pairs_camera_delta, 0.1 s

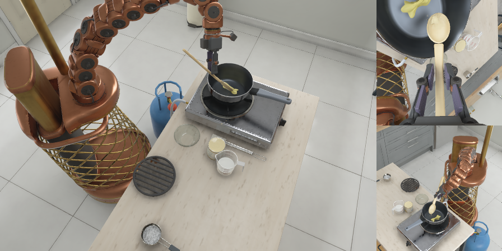R 100 -231 1118, 4 88 47, 41 42 -81, 20. Camera 1085, 0 -54 -84

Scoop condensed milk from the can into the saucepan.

position x=+1 y=+0 z=+0 rotation rx=-0.8 ry=-1.3 rz=+0.3 grip=-20
